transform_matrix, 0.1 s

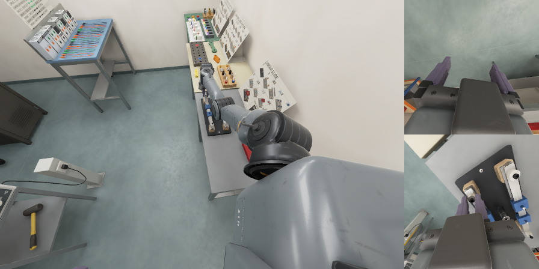R 314 -814 946, 0 0 -100, -100 1 0, 18. L 579 275 968, 0 0 -100, 0 -100 0, 94. Base. Head -77 60. Camera 175 -65 1673, 11 -49 -87, -98 -22 0
right matrix: -0.008 -1.000 -0.003 0.314 -1.000 0.008 -0.004 -0.814 0.004 0.003 -1.000 0.946; gripper: 0.018
left matrix: 1.000 0.000 0.000 0.579 0.000 -1.000 0.000 0.275 0.000 0.000 -1.000 0.968; gripper: 0.094
base: 0.000 0.000 0.000
head: -1.350 1.050

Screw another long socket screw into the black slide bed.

right matrix: 0.478 -0.878 0.000 0.313 -0.878 -0.478 0.002 -0.815 -0.001 -0.001 -1.000 0.946
left matrix: 1.000 0.000 0.000 0.579 0.000 -1.000 0.000 0.275 0.000 0.000 -1.000 0.969
head: -1.349 1.051
